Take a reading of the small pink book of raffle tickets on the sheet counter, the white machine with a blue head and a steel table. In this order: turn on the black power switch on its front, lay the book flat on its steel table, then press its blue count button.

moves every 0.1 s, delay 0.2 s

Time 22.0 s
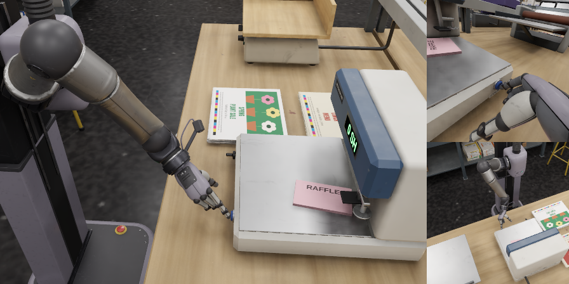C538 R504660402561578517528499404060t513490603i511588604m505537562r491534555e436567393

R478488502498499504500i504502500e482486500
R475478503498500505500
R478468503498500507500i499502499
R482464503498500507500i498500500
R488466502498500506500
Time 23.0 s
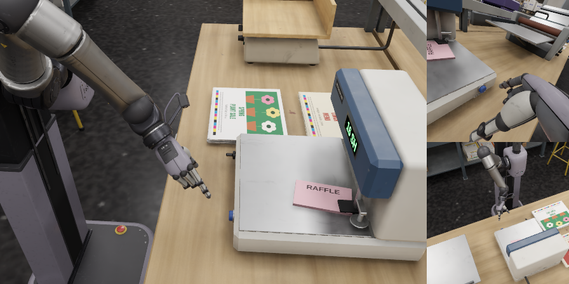C538 R492645403552584514529498404061t513490603i513589604m505537562r491534555e421551402

R500499501499500500500
hold
hold
hold
hold
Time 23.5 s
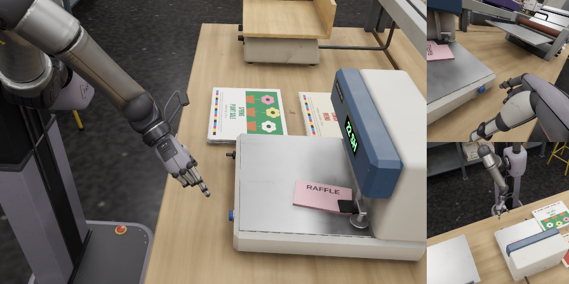C538 R492644403551585514529498404061t513490603i513589604m505537562r491534555e420550402

hold
hold
hold
hold
hold
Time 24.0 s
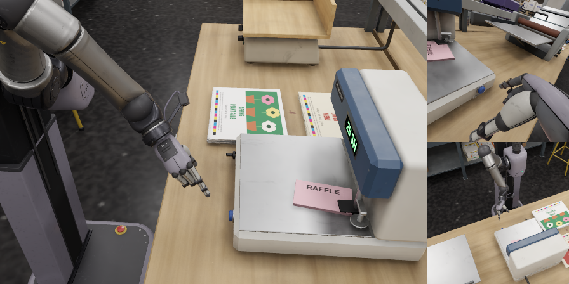C538 R492644403551585514529498404061t513490603i513589604m505537562r491534555e420550402

hold
hold
hold
hold
hold
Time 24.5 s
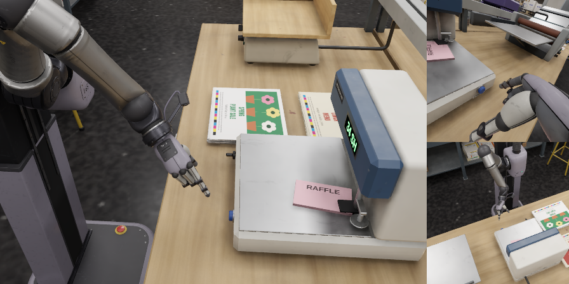C538 R492644403551585514529498404061t513490603i513589604m505537562r491534555e420550402

hold
hold
hold
hold
hold
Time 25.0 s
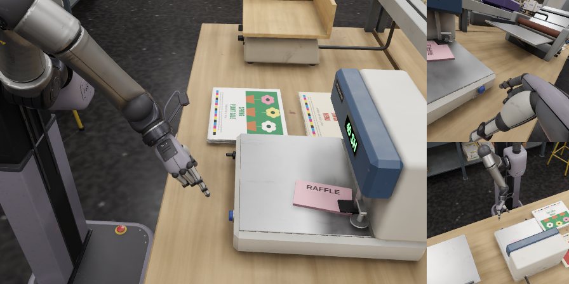C538 R492644403551585514529498404061t513490603i513589604m505537562r491534555e420550402

hold
hold
hold
hold
hold
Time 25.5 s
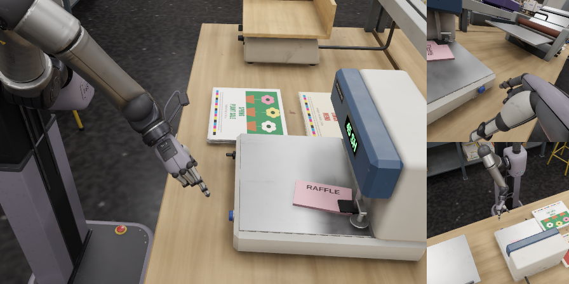C538 R492644403551585514529498404061t513490603i513589604m505537562r491534555e420550402

hold
hold
hold
hold
hold
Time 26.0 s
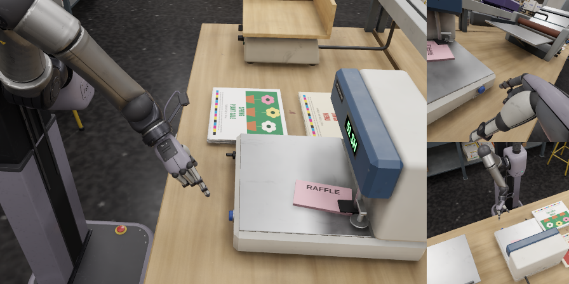C538 R492644403551585514529498404061t513490603i513589604m505537562r491534555e420550402

hold
hold
hold
hold
hold
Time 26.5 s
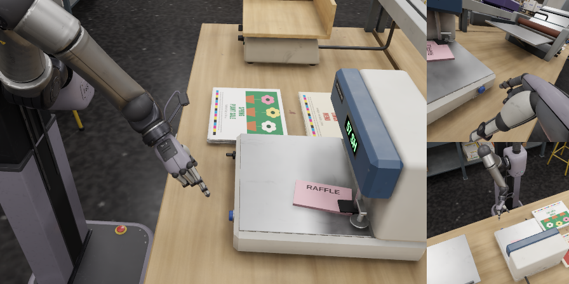C538 R492644403551585514529498404061t513490603i513589604m505537562r491534555e420550402

hold
hold
hold
hold
hold
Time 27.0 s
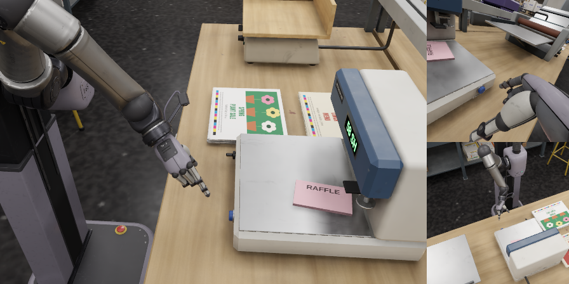C538 R492644403551585514529498404061t513490603i513589604m505537562r491534555e420550402

hold
hold
hold
hold
hold
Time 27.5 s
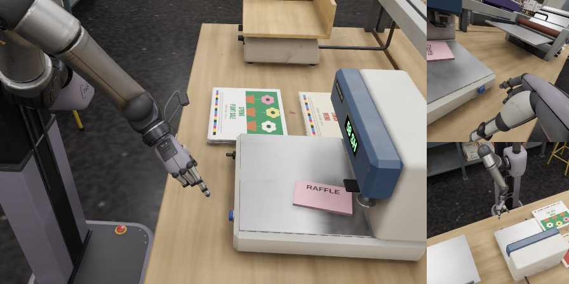C538 R492644403551585514529498404061t513490603i513589604m505537562r491534555e420550402

hold
hold
hold
hold
hold
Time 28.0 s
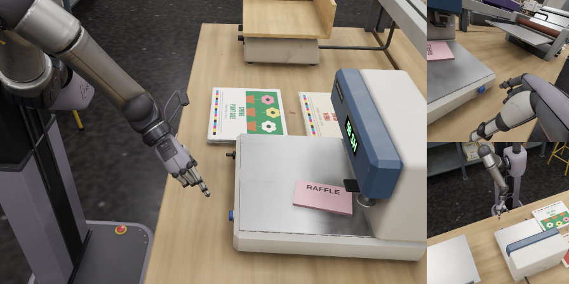C538 R492644403551585514529498404061t513490603i513589604m505537562r491534555e420550402

hold
hold
hold
hold
hold
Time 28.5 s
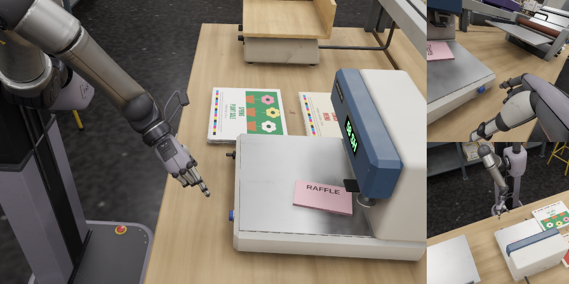C538 R492644403551585514529498404061t513490603i513589604m505537562r491534555e420550402

done
